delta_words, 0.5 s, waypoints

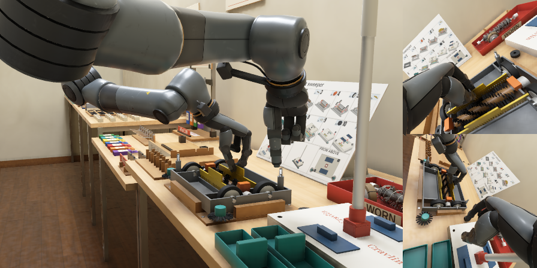R 139 157 720, 0 100 0, 35 0 94, 16, tips 17 24 123, 25 68 125, 6 44 75, -13 40 66. L 83 232 957, 7 100 1, -93 7 -36, 0, tips 17 -38 123, 24 -54 125, 6 -54 124, -13 -42 56. Base. Camera 1130, 0 16 99, 100 0 0

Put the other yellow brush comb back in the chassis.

R up 1t500500500i500500500m500500500r500500500 L down 8 tipaway 0t501492498i500505499m500502499r500500501 B500500500
